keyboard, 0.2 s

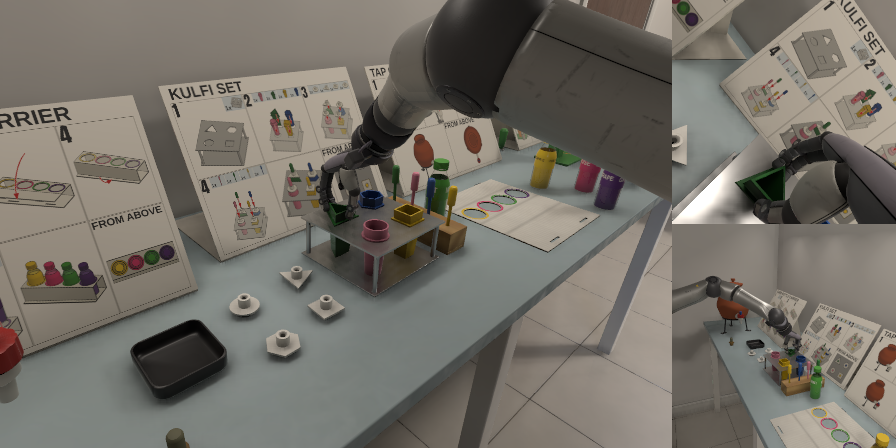R 12 308 654, 0 100 -1, -70 1 72, 30, tips 13 15 104, 20 60 105, 5 55 105, -8 36 47. Base. Camera 399, 1 46 89, 100 -2 0

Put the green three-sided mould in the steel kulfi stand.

> a1 r14 s1 q1 z6 thumb 0 -3 0 index 0 3 0 middle 0 3 0
